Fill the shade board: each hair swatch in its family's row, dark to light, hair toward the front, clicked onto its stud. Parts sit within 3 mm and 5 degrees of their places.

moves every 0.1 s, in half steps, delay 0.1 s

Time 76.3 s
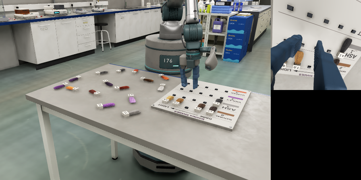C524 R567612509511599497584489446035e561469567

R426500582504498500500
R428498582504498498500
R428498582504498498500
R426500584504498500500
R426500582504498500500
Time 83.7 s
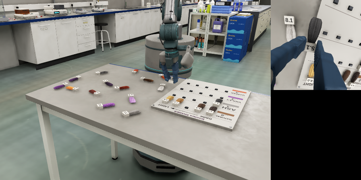C524 R556612522517598510582491444025e553470567

R572496418
R572498420498502498500
R570498419498504498500
R567500421
R560508432
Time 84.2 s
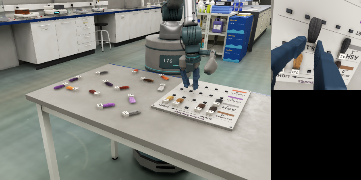C524 R576612499517598510581492442025e565481559

R546518447496502498500
R528526465
R514528483
R505518494
hold
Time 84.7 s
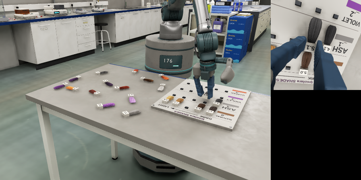C524 R585618488518598509580490441025e569491554

hold
hold
hold
R498498502
R496498502
hold
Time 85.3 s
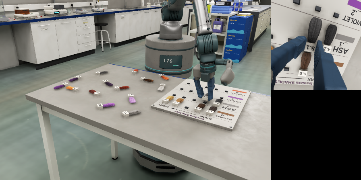C524 R585618488519598508580490441025e569491554

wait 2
R500500504
R498504504502500502500
R498508502
R500508502
R500508502
